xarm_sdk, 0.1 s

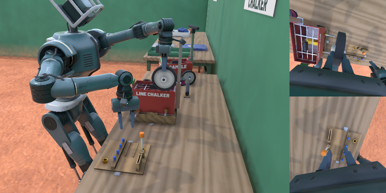R 426 -330 942, 6 -6 -100, -87 -50 -2, 38. L 529 -26 1118, -1 -1 -100, 6 -100 1, 24. Base. Camera 734 -1207 1459, -23 89 -38, 97 25 0
right.set_servo_cartesian([426.5, -329.9, 941.7, -178.8, -4.8, -60.2])
right.set_gripper_position(292)
left.set_servo_cartesian([528.9, -26.3, 1118.3, 179.4, 0.6, 3.7])
left.set_gripper_position(184)
base.move(0.0, 0.0, 0.0)

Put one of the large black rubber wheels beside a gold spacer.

right.set_servo_cartesian([426.3, -329.7, 941.9, -178.8, -4.8, -60.2])
left.set_servo_cartesian([536.6, -46.8, 1084.3, 179.3, 0.3, 3.7])
left.set_gripper_position(0)
